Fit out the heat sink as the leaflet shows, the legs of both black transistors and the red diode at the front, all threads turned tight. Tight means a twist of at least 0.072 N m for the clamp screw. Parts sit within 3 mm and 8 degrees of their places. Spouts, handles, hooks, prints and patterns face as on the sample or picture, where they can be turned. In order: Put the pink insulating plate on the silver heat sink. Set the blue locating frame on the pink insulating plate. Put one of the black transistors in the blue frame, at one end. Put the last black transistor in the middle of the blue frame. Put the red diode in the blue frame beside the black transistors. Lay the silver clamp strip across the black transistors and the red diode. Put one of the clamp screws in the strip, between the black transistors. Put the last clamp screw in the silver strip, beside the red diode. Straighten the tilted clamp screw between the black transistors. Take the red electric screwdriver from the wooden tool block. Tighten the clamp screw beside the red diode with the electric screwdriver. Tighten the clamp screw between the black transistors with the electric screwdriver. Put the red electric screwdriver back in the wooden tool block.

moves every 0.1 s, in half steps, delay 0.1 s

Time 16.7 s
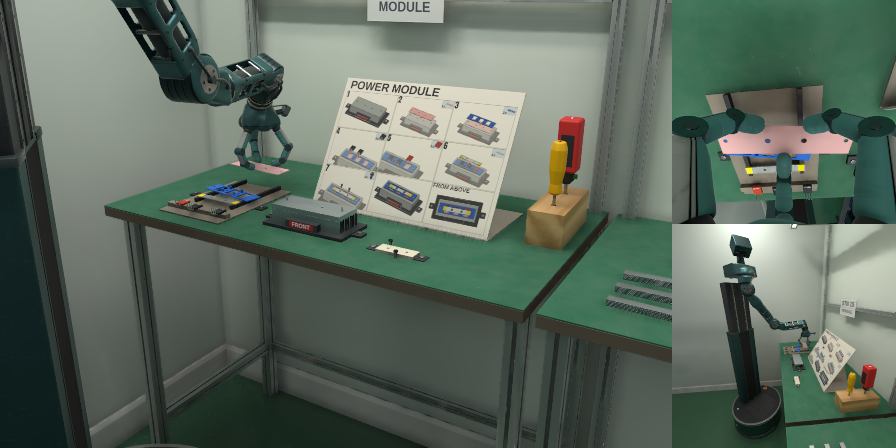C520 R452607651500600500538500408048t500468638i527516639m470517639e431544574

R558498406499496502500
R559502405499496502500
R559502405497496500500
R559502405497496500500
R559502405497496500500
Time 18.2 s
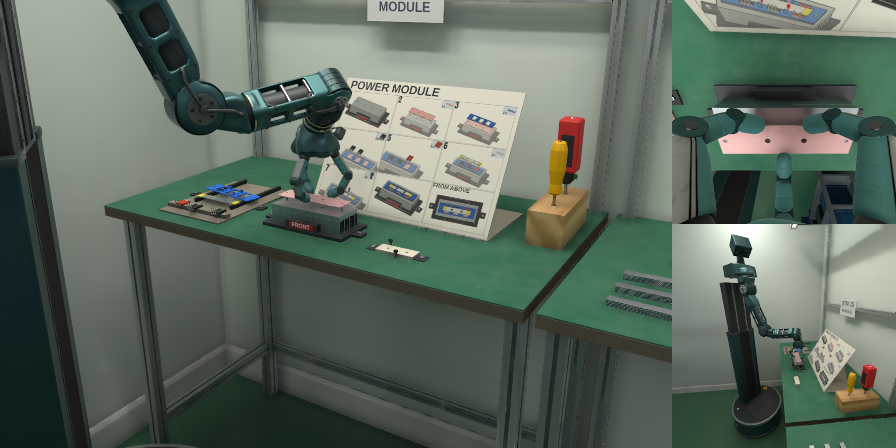C520 R487608594499600498546499411048t500468638i527516639m470517639e437551548

hold
R500506500
R500510500503500500500
R498512499
R498512499
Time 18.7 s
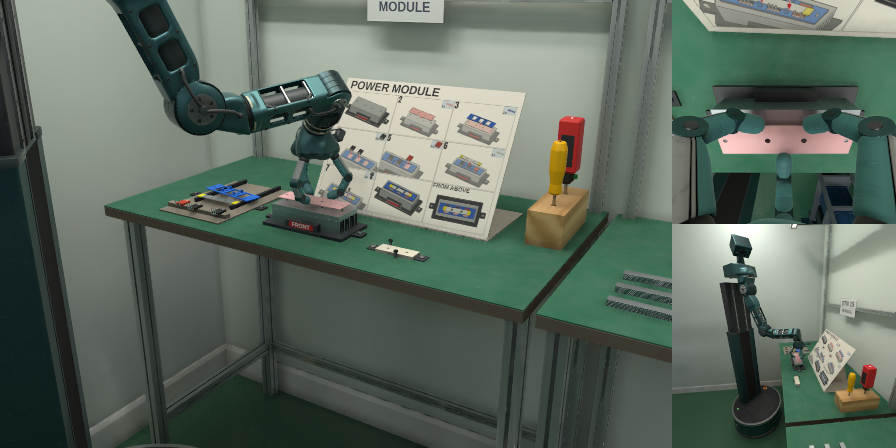C520 R487610594499600499546499411048t500468638i527516639m470517639e437551548

R500512500
R500512500
hold
hold
hold
R500498500t500501500i498499499
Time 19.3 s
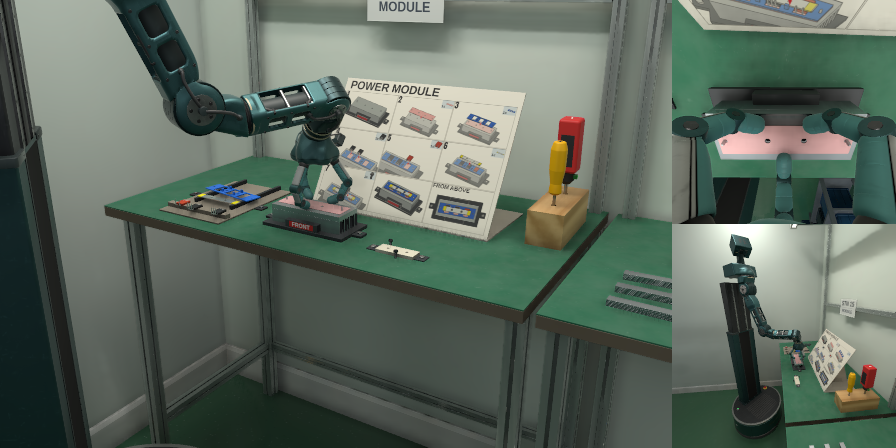C520 R487612594499600499546499411048t500468638i527516638m470517639e437552548

R500494500t500499502i501501502m502499501
R500490500t500496504i504502504m499501503
R500484500t500495505i505503505m497502504
R495472504t500495503i505503503
R488464511501500498500t500498501i503501501
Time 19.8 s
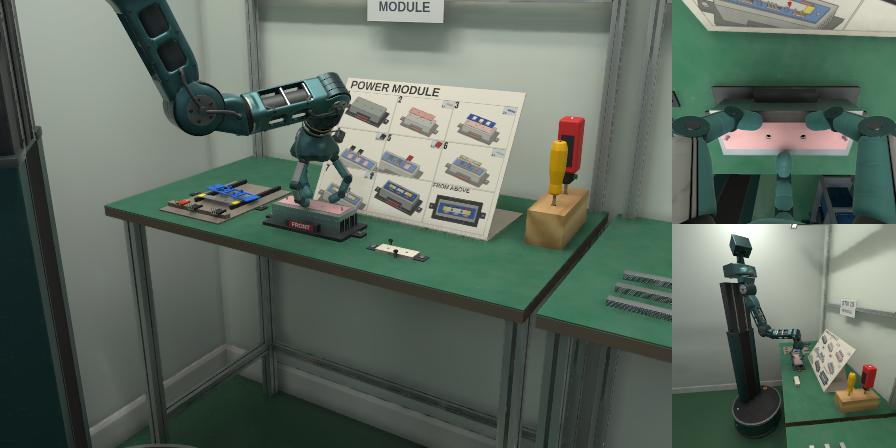C520 R487610594499600499546500411055t500464643i531518643m469518642e437552548

R472466527506502495500t500499500
R455474539513504492500
R438488554522506489500
R428498562529508486500
R420504569530508485500
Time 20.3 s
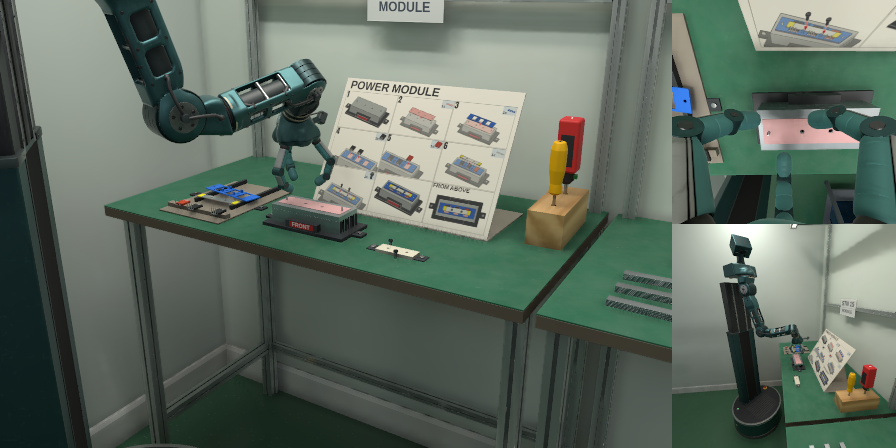C520 R477603604506599510543507410058t500463643i533519643m468519643e429554546

R418506572528508485500
R417508576515508493500
R418508579500508503500
R420508583488508511500
R423508583479508517500
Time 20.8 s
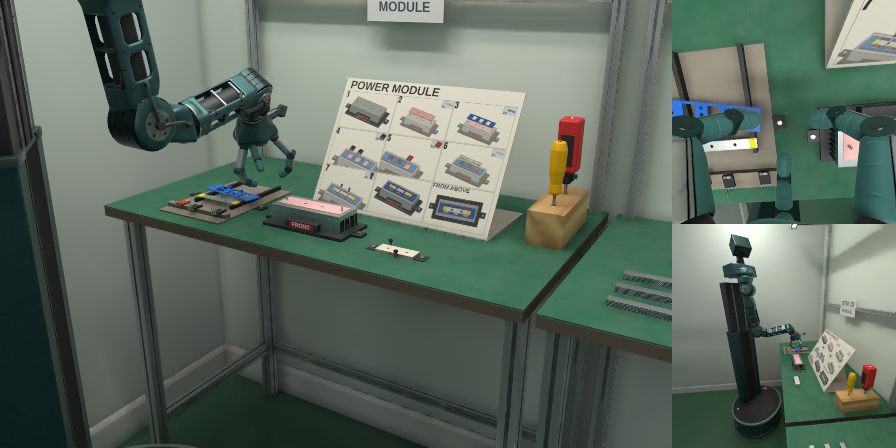C520 R456605624513597521537515408058t500463643i533519643m468519643e416557541

R428510574475510519500
R436512567473510520500
R445524554481506513500
R456532542490502508500
R472536522
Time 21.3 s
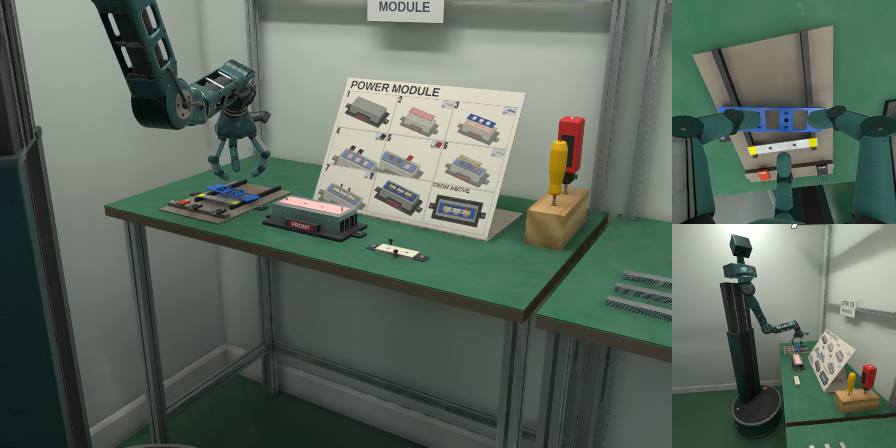C520 R439609640501600501530500405058t500463643i533519643m468519643e421552560

R490528508
R500518500
R501506498
hold
hold
hold
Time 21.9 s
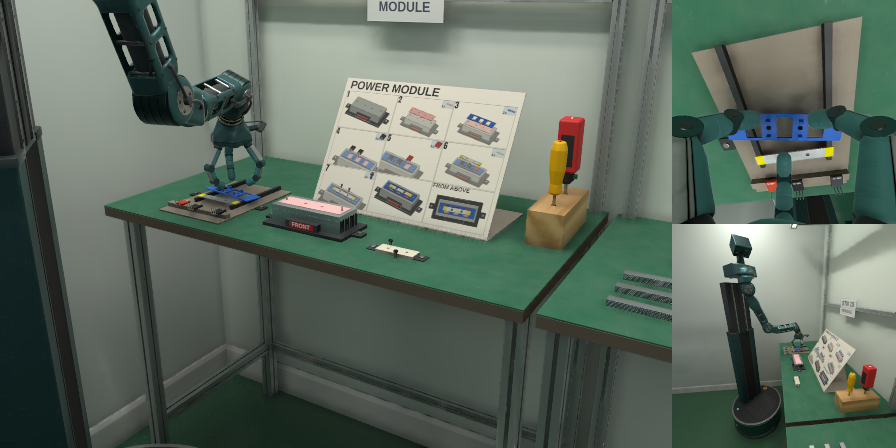C520 R437614642500600500530500405058t500463643i533519643m468519643e420551563

R502508501500502500500
R503516502
R502522501
R503522500
R501520498
R502514501
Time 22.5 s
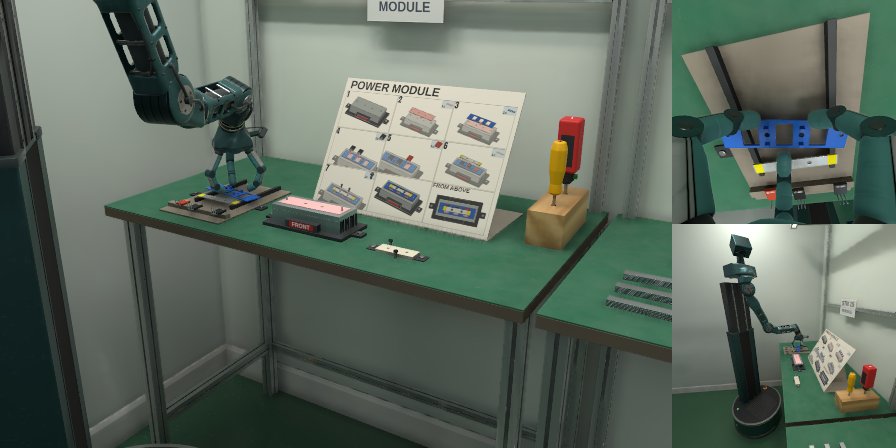C520 R437618643500600500529500404058t500463643i533519643m468519643e421551564

hold
R500502500
hold
Rm501500500
Rt500502498i497498496
Rt500505494
Rt500504499i496498500m504497499
Ri496498501m506497498
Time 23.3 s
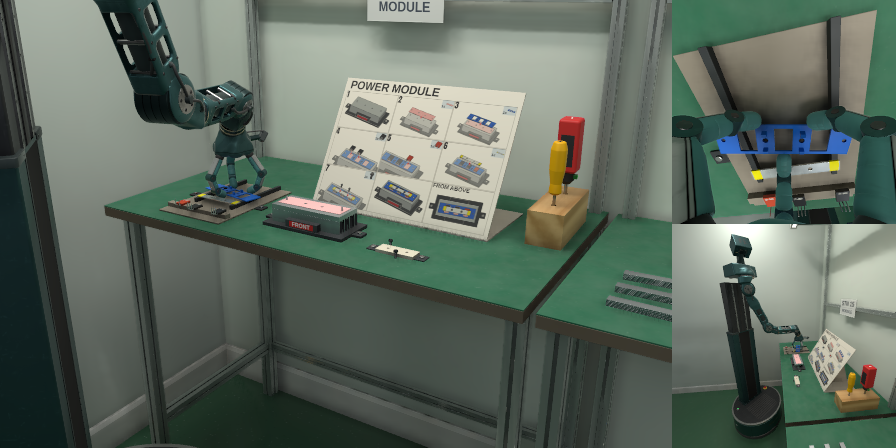C520 R437620643500600500529500404056t500465641i531518640m467519643e421551564

Rt500501502i496498501
Rt500501500m505497498
Ri497498499m505497498
Ri497498498m505497497
Rt500501499
R500500500
R500498500
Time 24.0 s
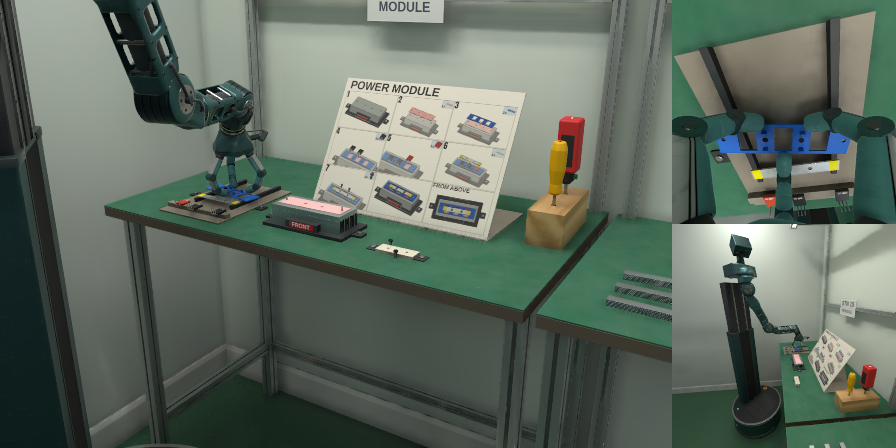C520 R437620643500600500529500404051t500467641i528516640m469518641e421551564

R500496500
R500494500t500502498
R500488500
R500484500t500502499i497498498
R500480500m505497497
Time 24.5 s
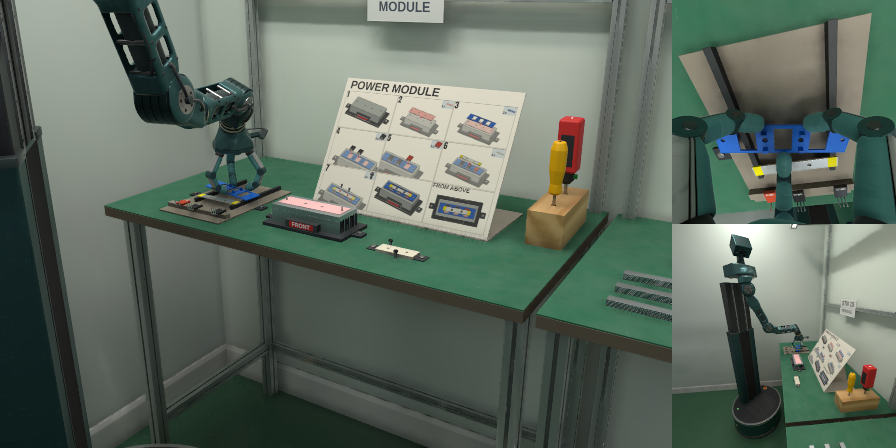C520 R437618643500600500529500404050t500467639i528516640m470517641e421551564

R498480499
R500484500t500501499
R500488500m505497498
hold
hold
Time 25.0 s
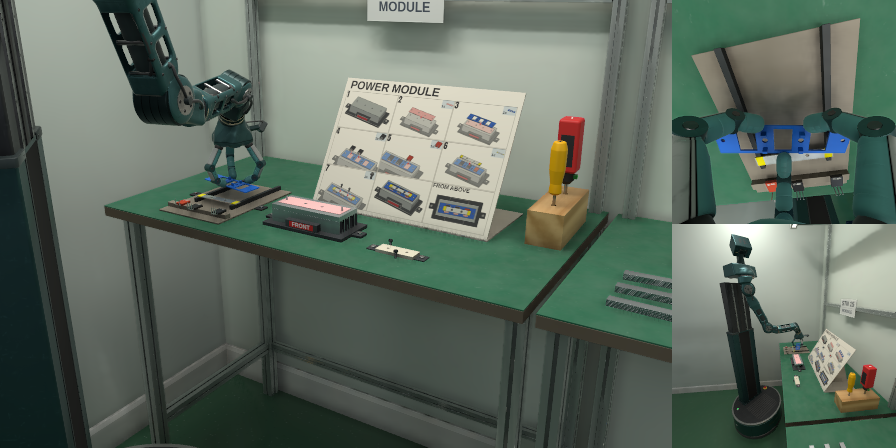C520 R437614643500600500529500404049t500468639i528516640m470518640e420551563

hold
R500490500
R502478497
R516464484
R532460469
R552466451497496500500
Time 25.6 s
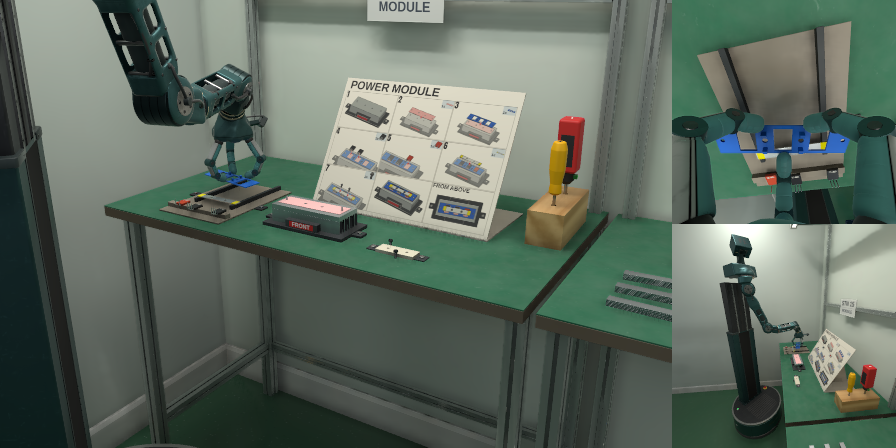C520 R437611642500600500529500404049t500468639i528516640m470518641e421551562

R566480437496492502500
R575492428496490502500
R579498426496490502500
R580500424496490502500
R579502426496492502500
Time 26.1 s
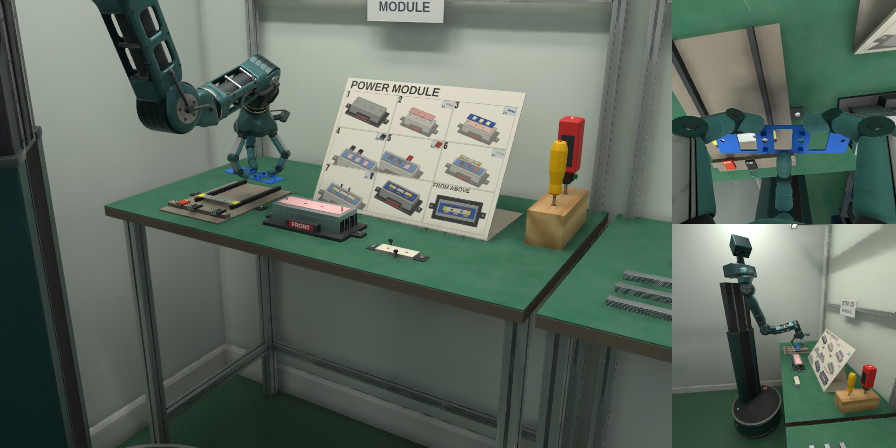C520 R455605626499600498535499406049t500468639i528516640m470518641e425553555

R579502426497492500500
R579502426497492500500
R579500426497490500500
R578502427494490501500
R570504434494492501500
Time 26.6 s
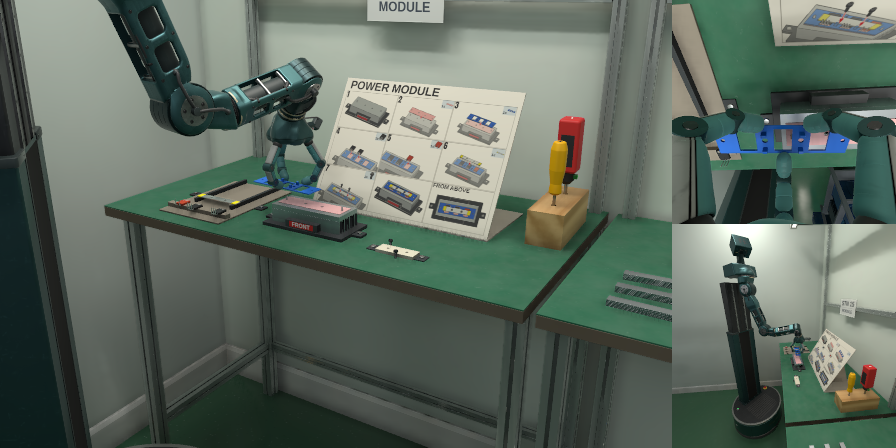C520 R474605606497600497542498409049t500468639i528516640m470518641e432552551

R558510445497494500500
R538512463
R521514481
R507510493
hold
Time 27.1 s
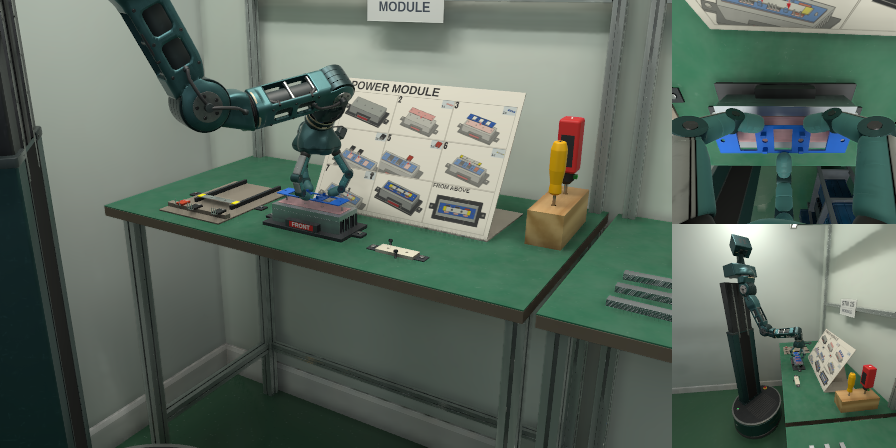C520 R487608594497600495546497411049t500468639i528516640m470518641e439550549

hold
hold
hold
R500502500
R500506500
R500510500
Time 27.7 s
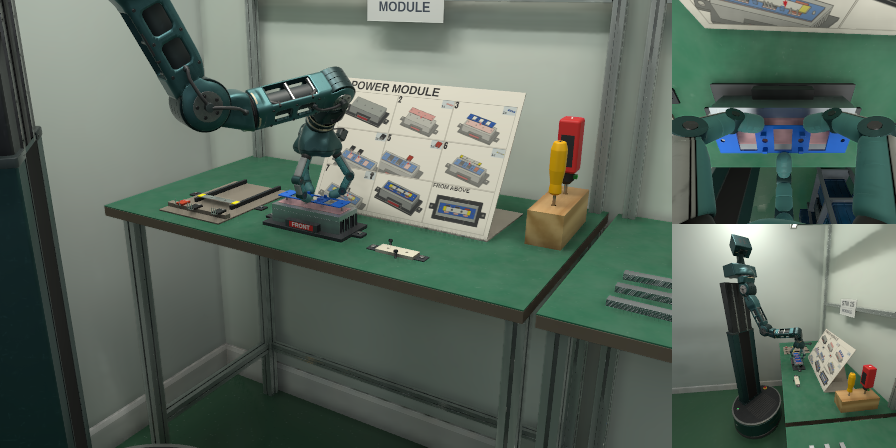C520 R487608594497600495546497411049t500468639i528516640m470518641e439550549

R500512500
R500512500
R500510500
R500506500
hold
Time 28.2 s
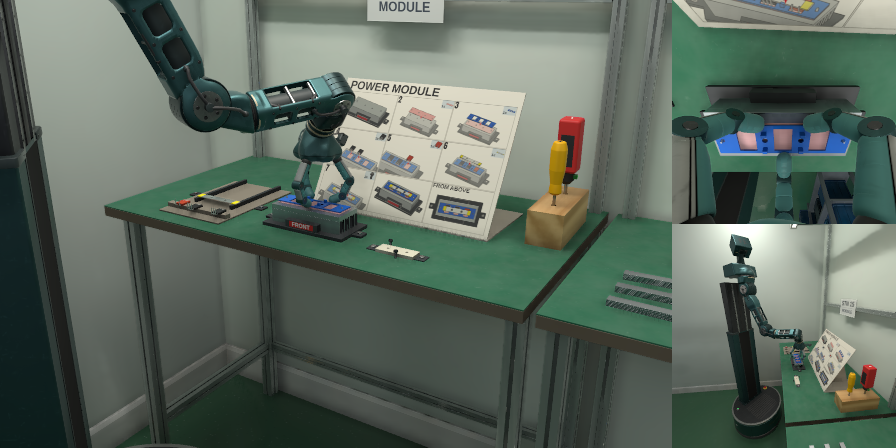C520 R487611594497600495546496411049t500468639i528516639m470518641e439550549

hold
R500498500t500501500i498499499m504497498
R500496500t500500501i501501502m502499501
R500490500t500497504i504503504m498501503
R500484500t500495504i505503505m497502504
R500478500i505503504
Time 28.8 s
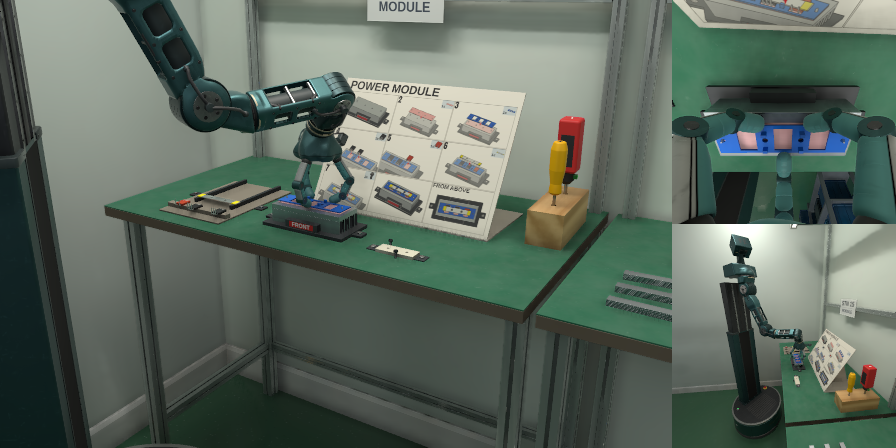C520 R487611594497600495546497411051t500467640i529517641m470517642e439550549

R500476500
R500478500
R500482500
hold
Rt500499501
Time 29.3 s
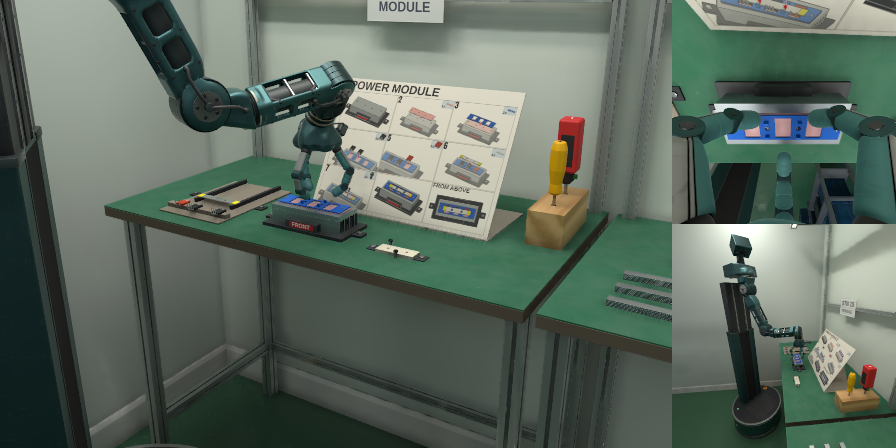C520 R487605594497600495546497411059t500463643i534519645m467519645e439550549

hold
hold
hold
R492492501t500504496i495497493m505497493
R482486505t500512492i490494492m510494492
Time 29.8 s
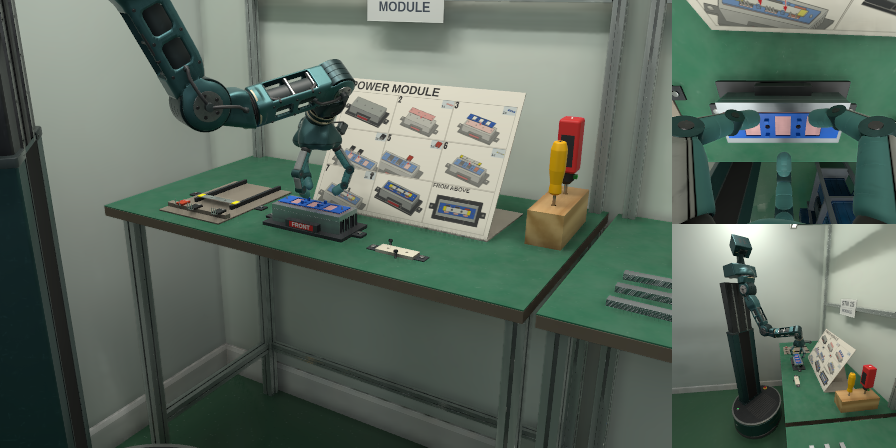C520 R487605594497600495546497411060t500462644i533519645m467519645e439550549

R465488508505500496500i490494493m510494493
R452494510513500492500i491495497m509495497
R442500510521498488500
R439502511529498483500t500501499i496498499
R428504513533498481500t500502500m502499500
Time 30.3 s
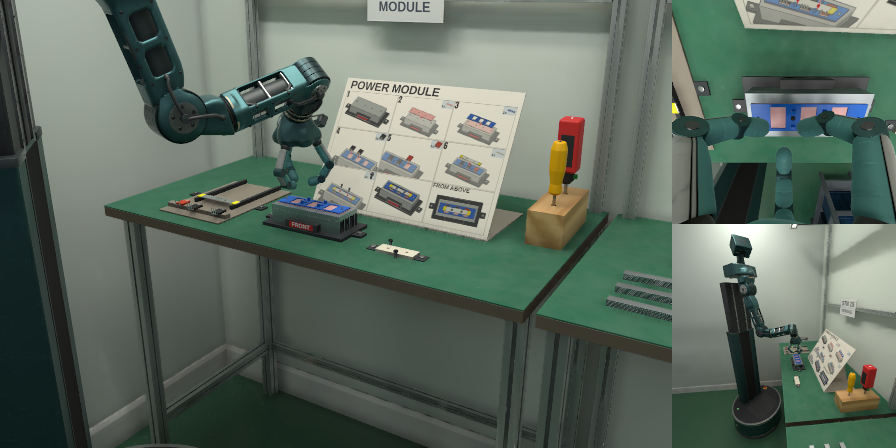C520 R478603596502600503546501411033t500474637i521512637m479512637e429554545

R418506516533498481500t500503500
R413506517533498481500t500498500i497498499m503499499
R409508519530498482500t500499499i495497498m504497498
R403508520521498488500t500501500i499500500m501499500
R399508522508498496500t500505499i498499499m502499499
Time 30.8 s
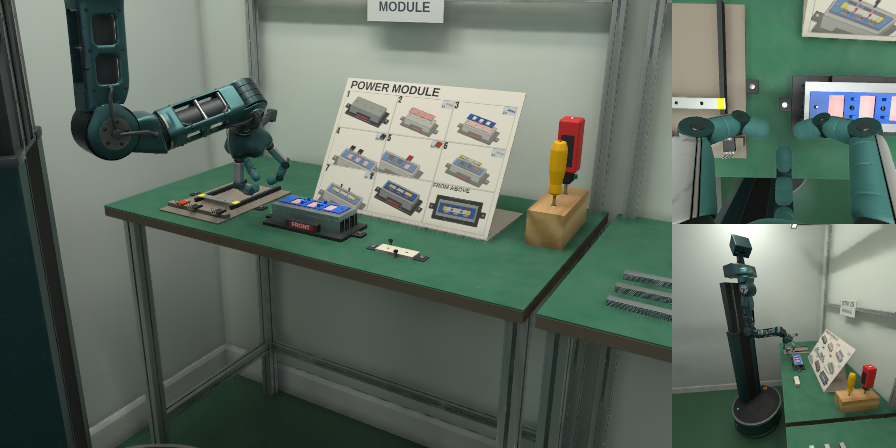C520 R456604602520593531550518415027t500474636i517510635m483510636e404557529

R395508524494498505500t500503501i503502501m498501501
R393508528482498512500i502501501m498501501
R394510529477498516500
R397516528476498517500
R413530522481498513500
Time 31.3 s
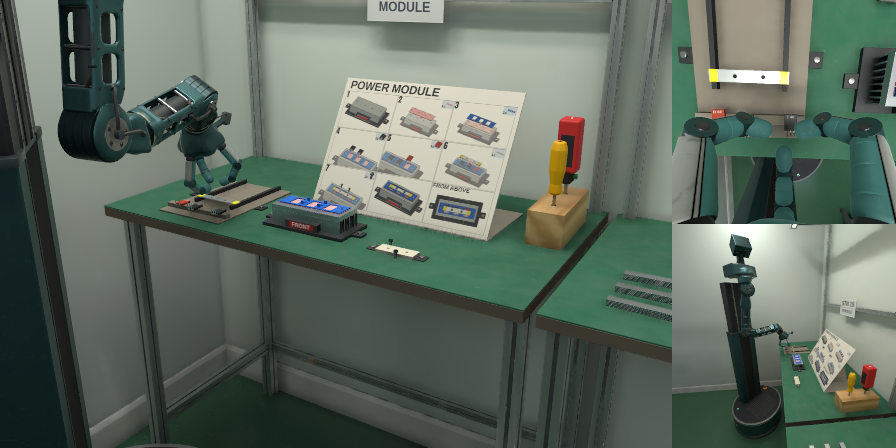C520 R429607608513597522550512414027t500477637i519511636m481511637e403556519

R434540517490498508500
R463540508
R486532502
R498518499
R500506500
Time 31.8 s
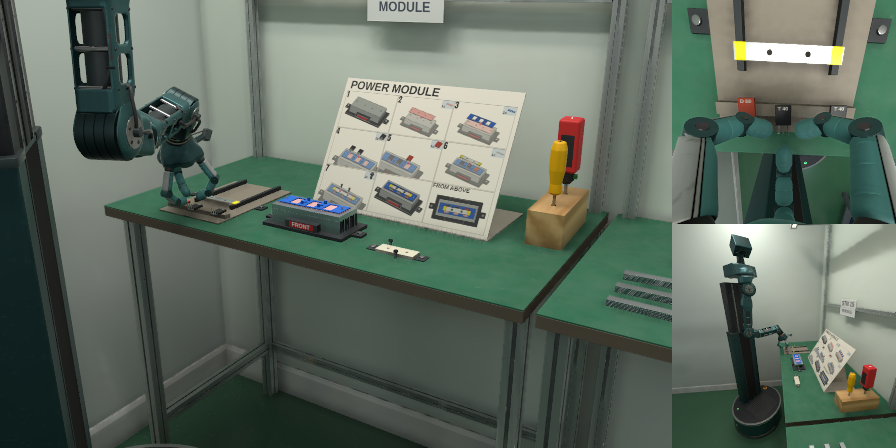C520 R417615611509599515550508414027t500477637i519511636m481511637e408557523

hold
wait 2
R500506500
R500512503
R500518503
R500518503498500499500
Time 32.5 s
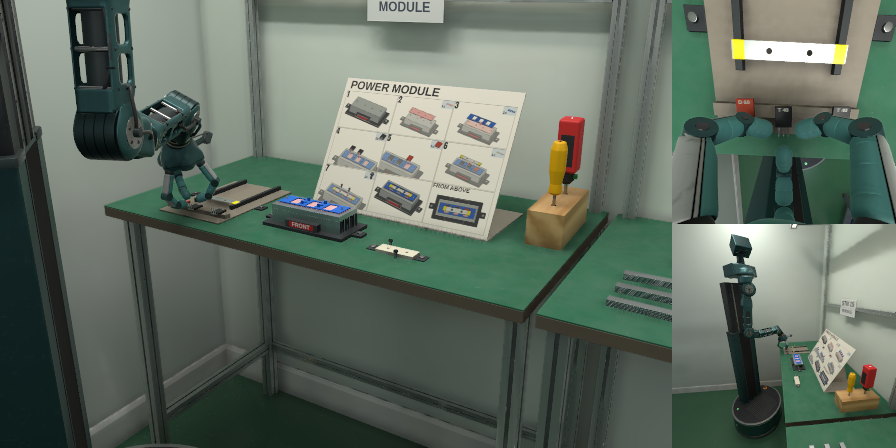C520 R417617611509599515550509414027t500477637i519511636m481511637e408557523

R500518500
R500512500
R500508500
hold
hold
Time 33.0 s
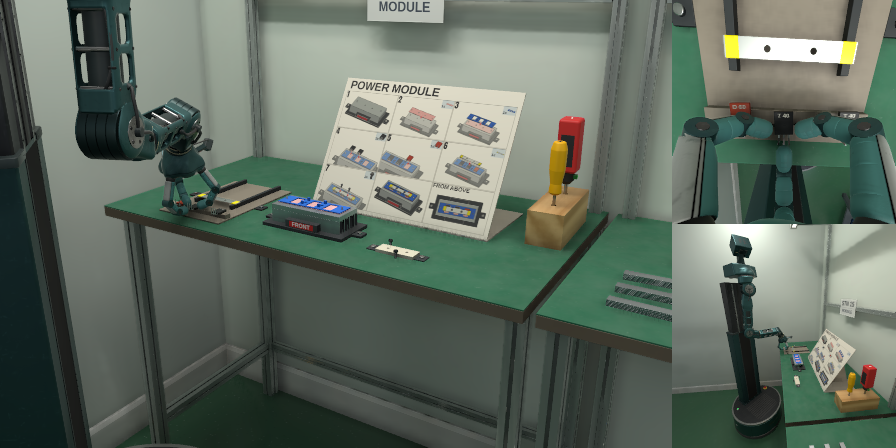C520 R417621612509599514550508414027t500477637i519511636m481511637e408557524

hold
Rt500506500i496498500m504497500
hold
Ri496497500
Rt500500499i498499499m501500499
Ri498499498
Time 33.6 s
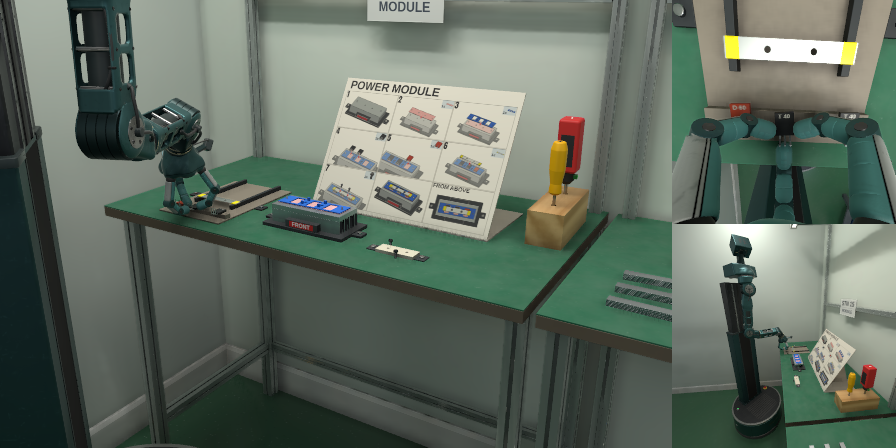C520 R417621612509599514550508414021t500481638i518510638m485509637e408557524

hold
hold
hold
R500498500
R500494500
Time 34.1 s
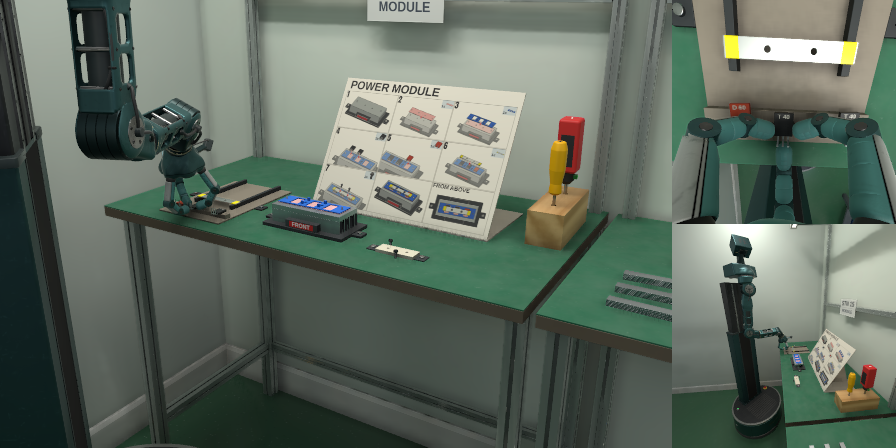C520 R417621612509599514550508414021t500480637i517510636m485509636e408557524

R500490500
R500486500
R500482500
R500478500
R500480500
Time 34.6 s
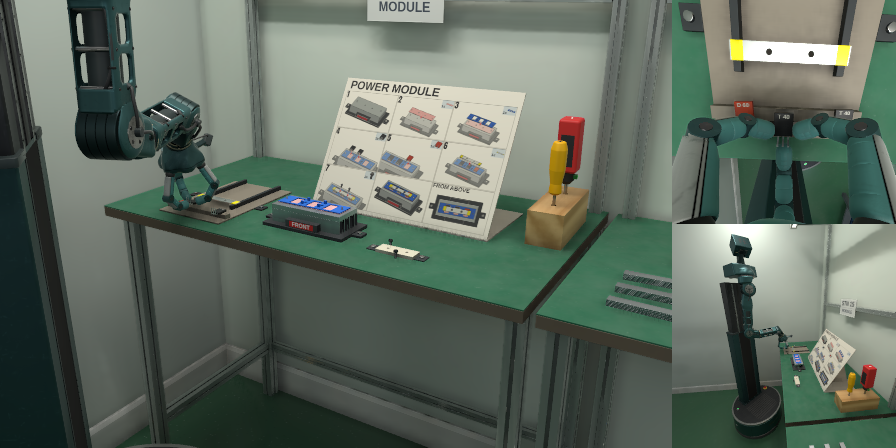C520 R417617612509599514550508414021t500480637i517510636m485509636e408557524

R500486500
R500492500
R500496500
hold
hold
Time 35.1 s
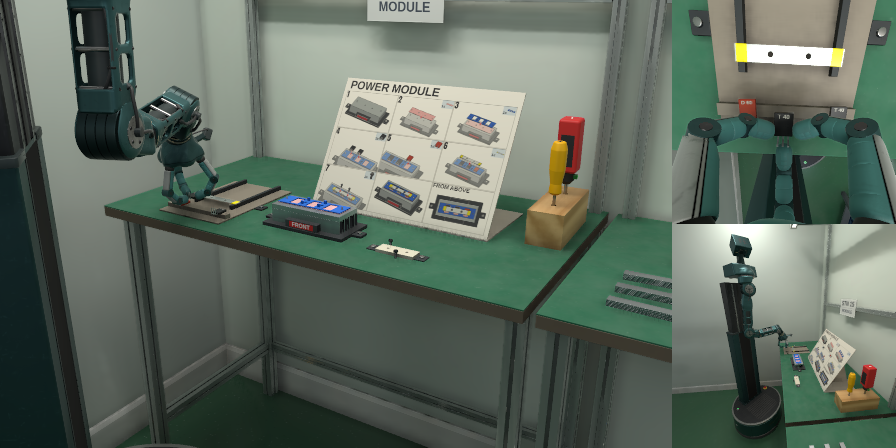C520 R417615612509599514550508414021t500480637i517510636m485509636e408557523

hold
R500490500
R504478498
R522464493
R545460488
R574468481498500503500
R595482476497500505500
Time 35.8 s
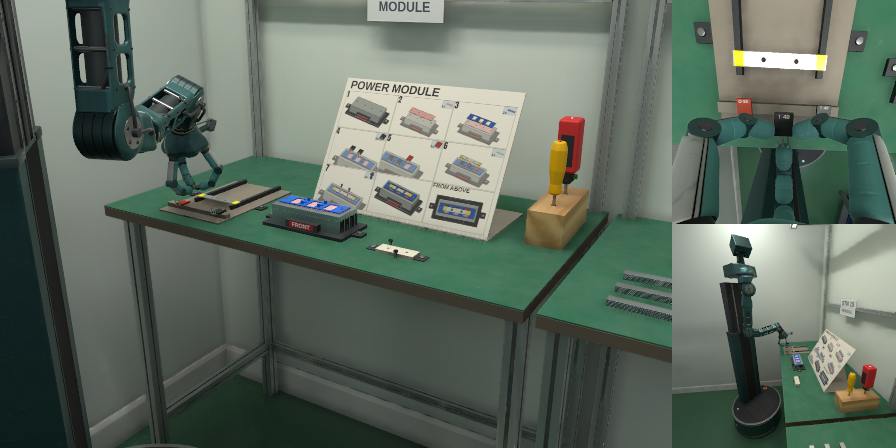C520 R421608610509599514550508414021t500480637i517510636m485509636e407557523

R604492473497502505500
R607500472
R609502474496502502500
R608502471
R608502471496500502500
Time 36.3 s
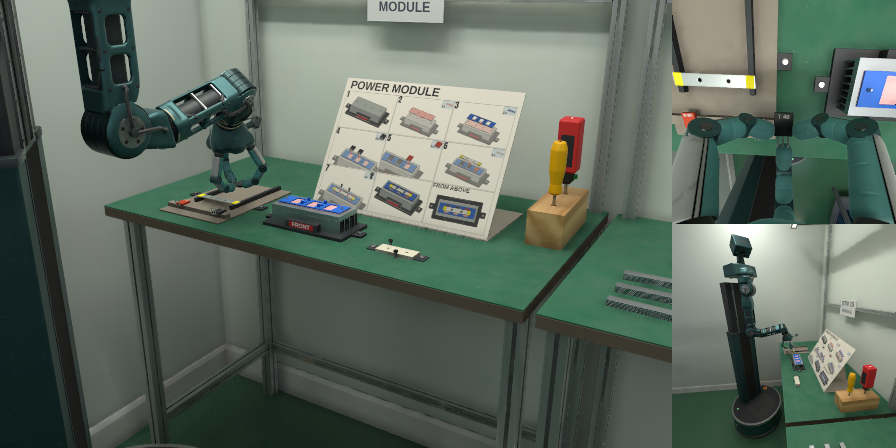C520 R447606603505599512549508413021t500480637i517510636m485509636e409557532

R606504471495500504500
R596506474
R580510480499502502500
R551514487
R527514492
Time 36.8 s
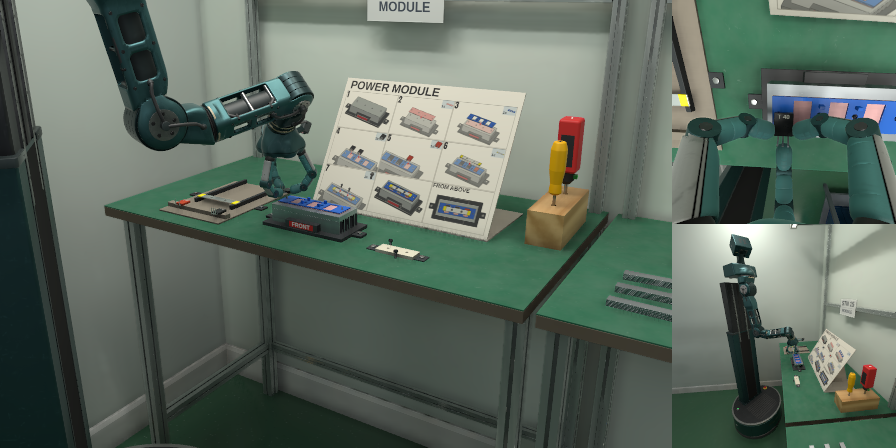C520 R472608597502599510549508413021t500480637i517510636m485509636e423556541

R510510497498500499500
hold
hold
hold
hold
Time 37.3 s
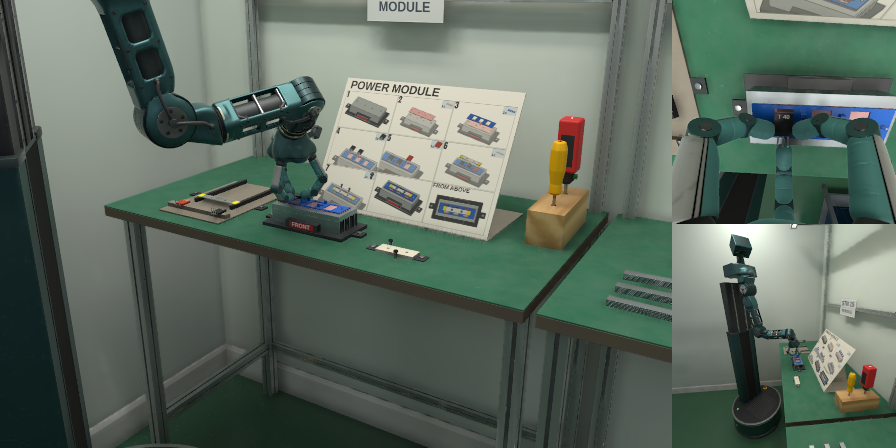C520 R476610596502599510548508413021t500480637i517510636m485509636e426555542

R498504499
R498506499
R500508500
R500508500
R500506500
R500504500
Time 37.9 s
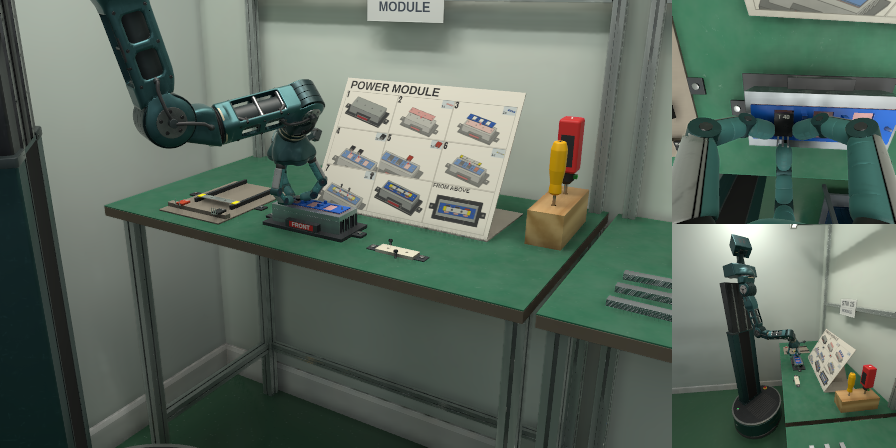C520 R476611595502599510548508413021t500480637i517510636m485509636e425555542

R502502501
hold
hold
hold
Ri500499500
R500498503t500501500
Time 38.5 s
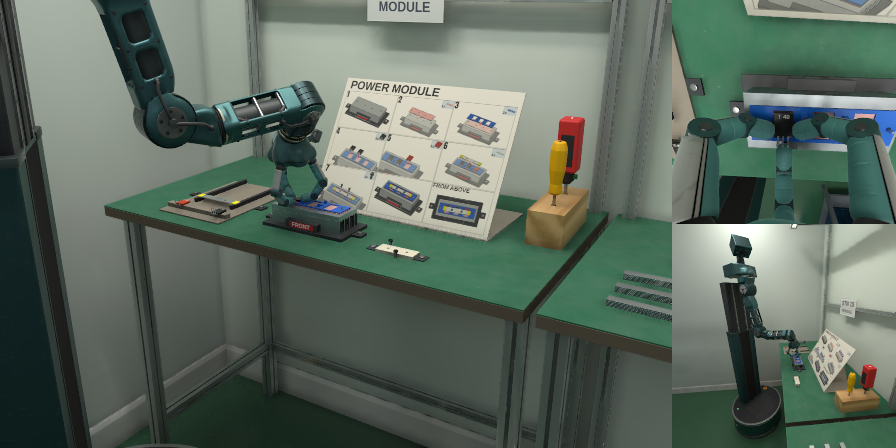C520 R476612596502599510548508413021t500480637i517510636m485509636e425555542

R499496502t500499500i501501500m499501500
R500492500t500498500i502501500m498501500
R500488500t500497500i502501500m498501500
R500482500t500498500m497502500
R492470501
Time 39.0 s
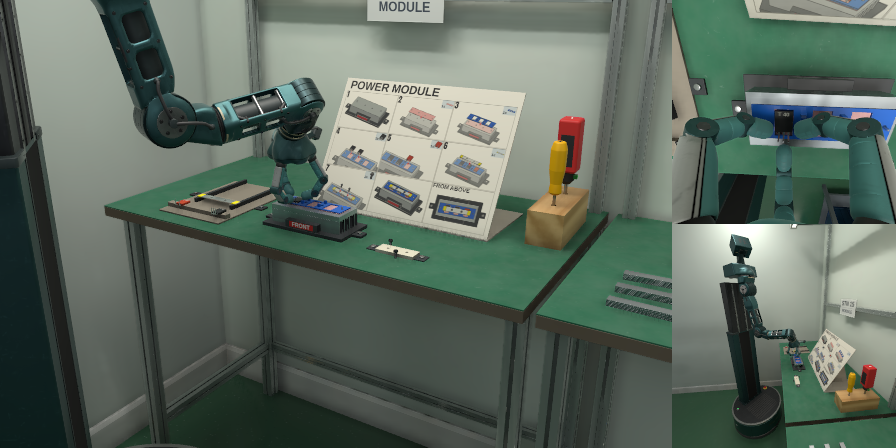C520 R476610596502599510548507413025t500478637i518511637m483510636e425555542

R482464502501500498500
R465470505507500493500
R445484505516498487500
R424498508524498483500m500500501
R411506509528500481500
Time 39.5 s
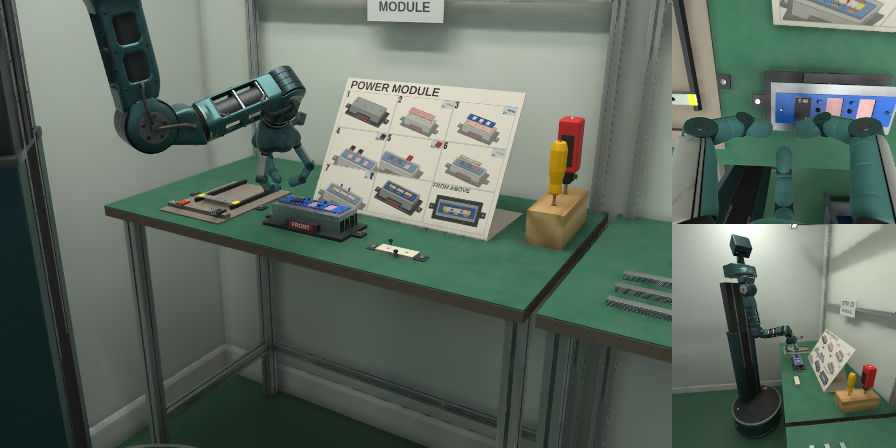C520 R467603597509598517550511414028t500477637i519511637m481511636e418557538

R403510510519500487500
R398512514506500495500
R397514518489498505500
R401520519479498512500
R421532515481500513500
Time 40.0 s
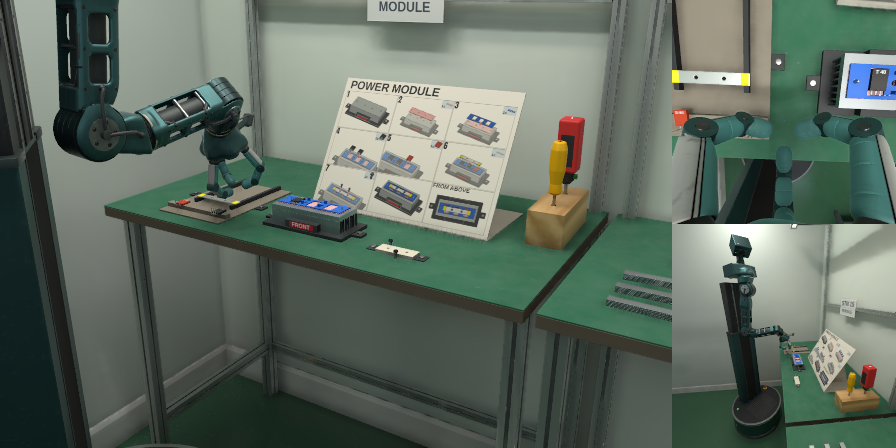C520 R442606601514596523551512415028t500477637i519511637m481511637e400556523

R442544510488500511500
R468542504
R489530502499500502500
R498518499
hold
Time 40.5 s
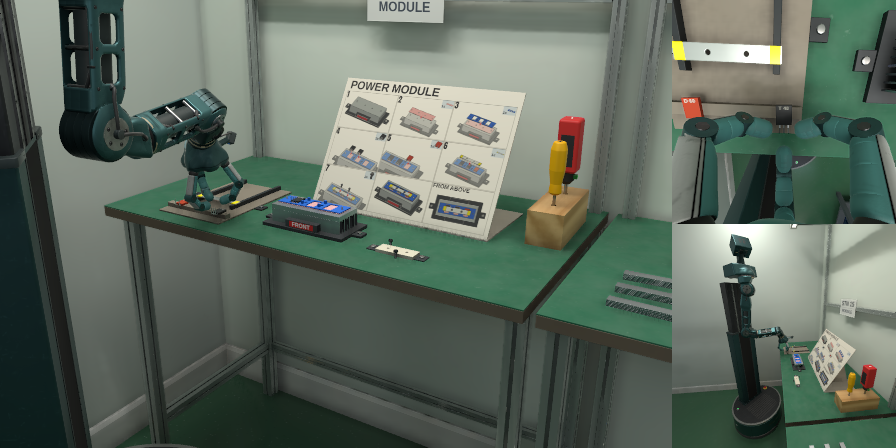C520 R432615602509599515550508414028t500477637i519511637m481511637e403556521

hold
hold
hold
R500504500
R500510503
R500518503
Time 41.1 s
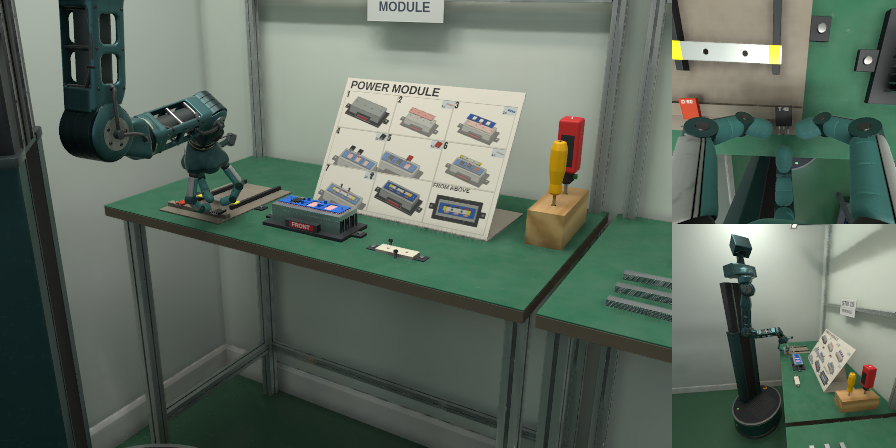C520 R432616602509599515550509414028t500477637i519511637m481511637e403556521

R500520503
R502518501
R500512500
R500508500
hold
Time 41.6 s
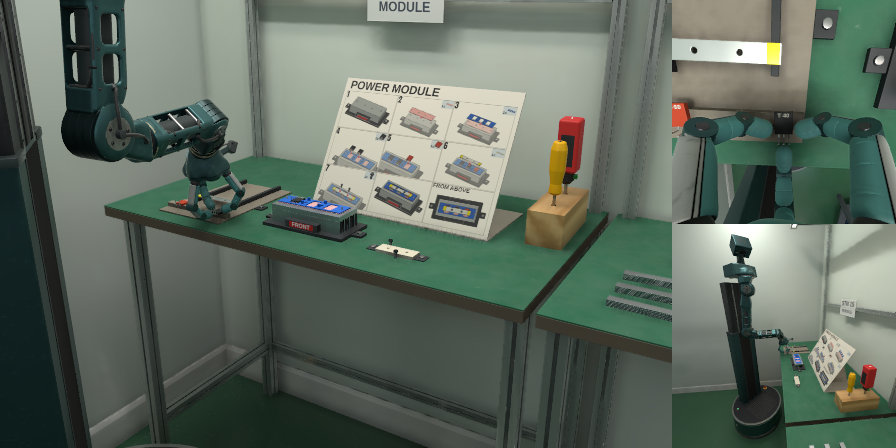C520 R432620603509599515550509414028t500477637i519511637m481511637e404556522

hold
hold
Rt500506500i495497500m505497500
hold
hold
Rt500500498i498499498m501500498
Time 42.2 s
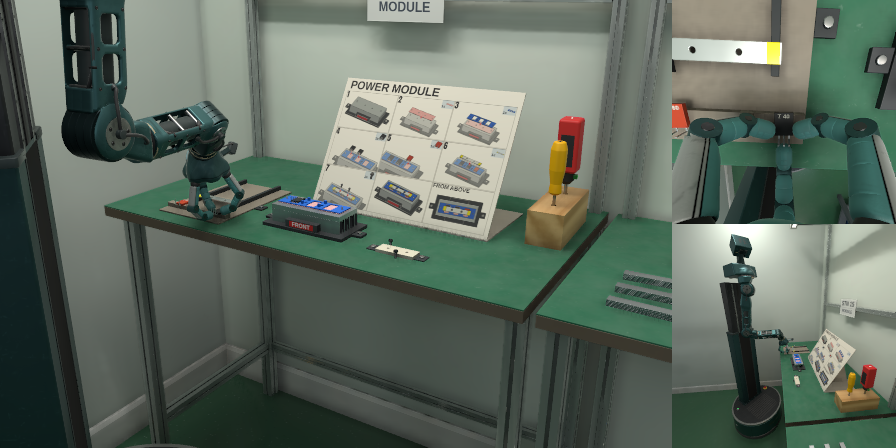C520 R432621603509599515550509414021t500481638i517510638m485509637e404556522

Rt500500498m500500499
hold
hold
hold
R500498500
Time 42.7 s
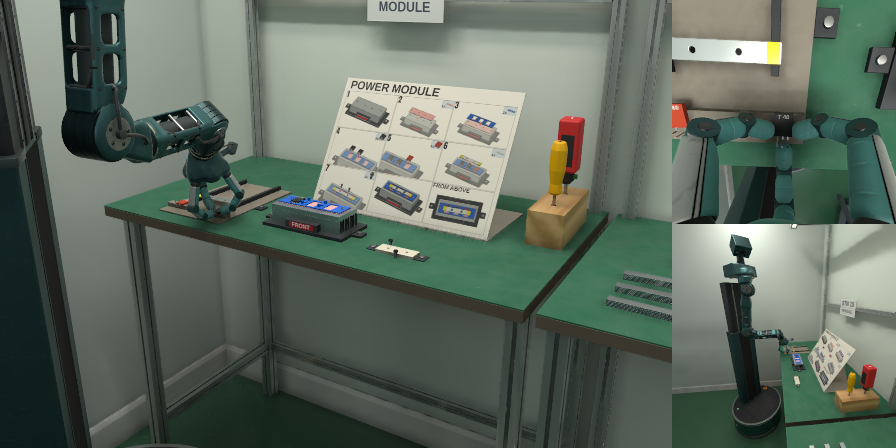C520 R432621603509599515550509414021t500479637i516510636m485509636e404556522

R500494500
R500490500
R500486500
R500482500
R500478500
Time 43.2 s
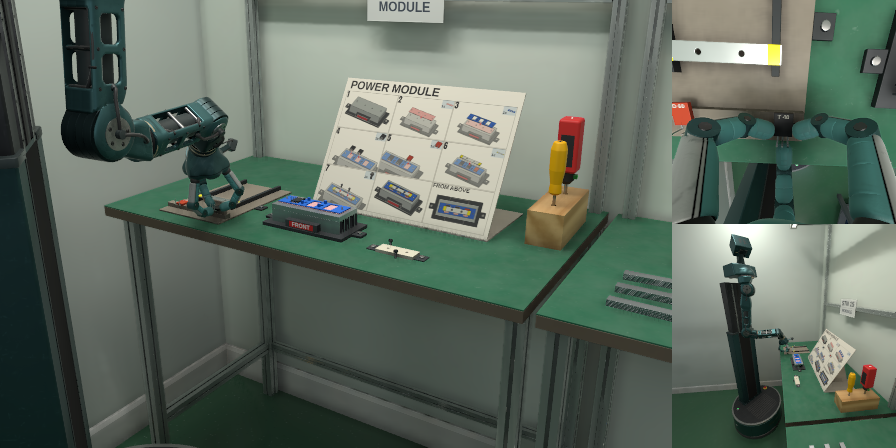C520 R432618603509599515550509414021t500479637i516510636m485509636e404556522

R500480500
R500486500
R500492500
R500496500
hold
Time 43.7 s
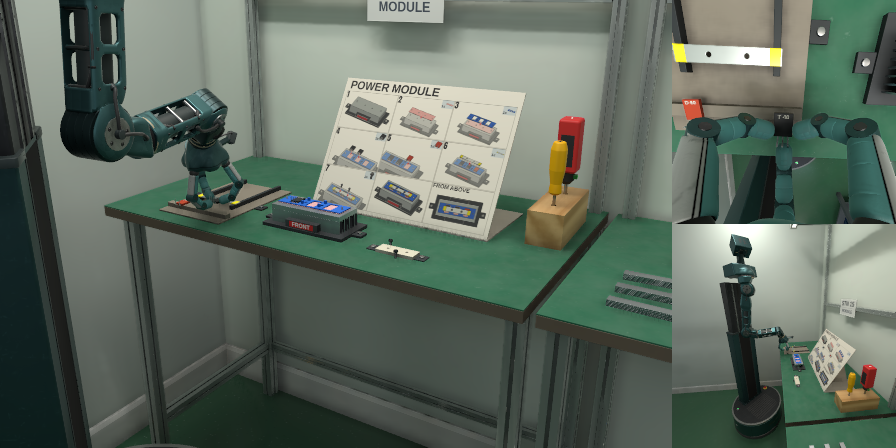C520 R432615603508599515550509414021t500479637i516510636m485509636e403556522

hold
R500488500
R506474499
R527462492
R555460487499500502500
R584470481496500502500
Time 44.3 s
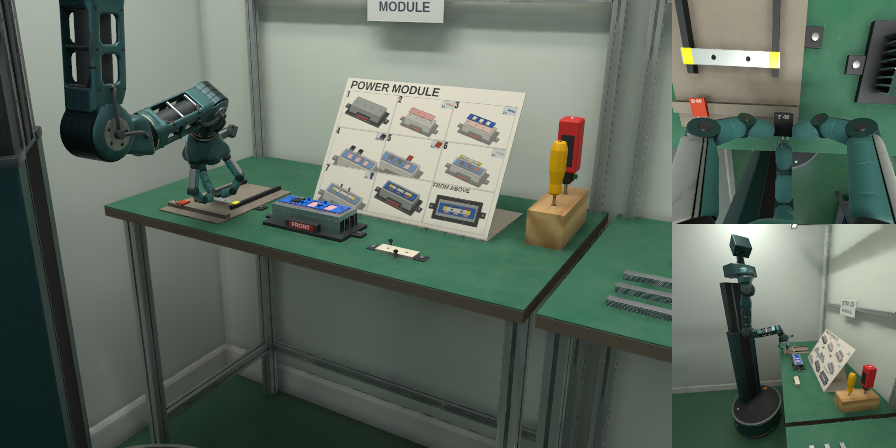C520 R434610602509599515550509414021t500479637i516510636m485509636e403556522

R605484479495500504500
R613496474495500504500
R616500474495500504500
R617502472495500504500
R614502473
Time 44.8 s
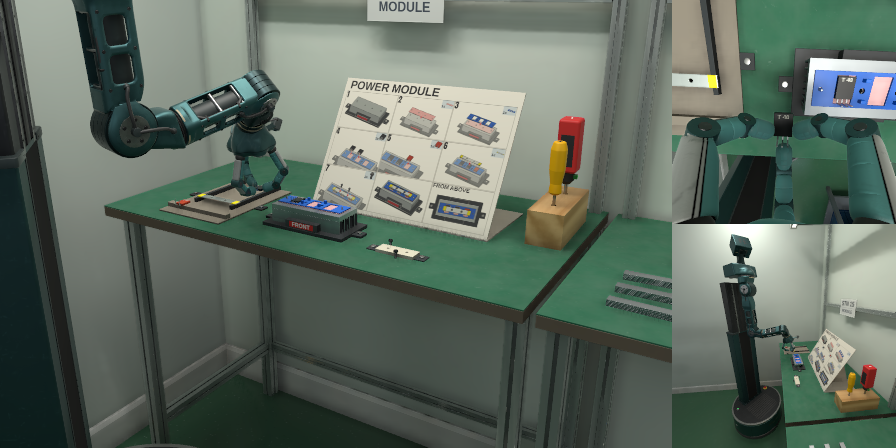C520 R459606596505599512550508414021t500479637i516510636m485509636e412557535

R603506475496500502500
R588510479496500502500
R561514486
R535516492
hold
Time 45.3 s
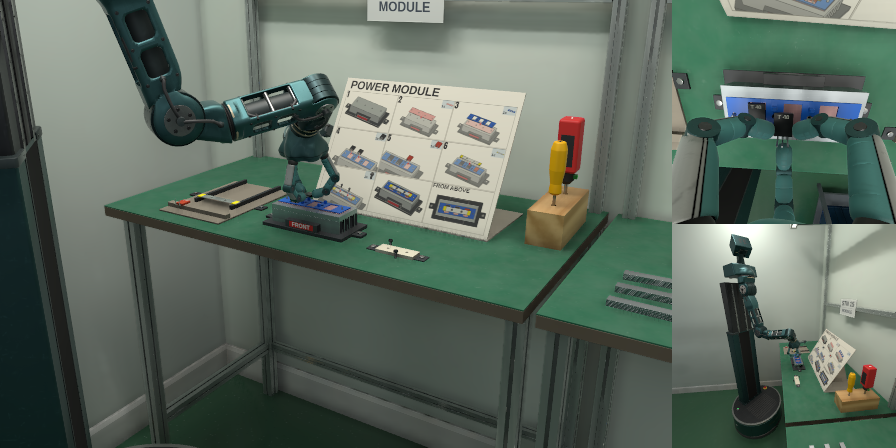C520 R483608590502599510550507414021t500479637i516510636m485509636e430554542

R503504500
Ri500499500
hold
hold
R500502500t500502499i499498499
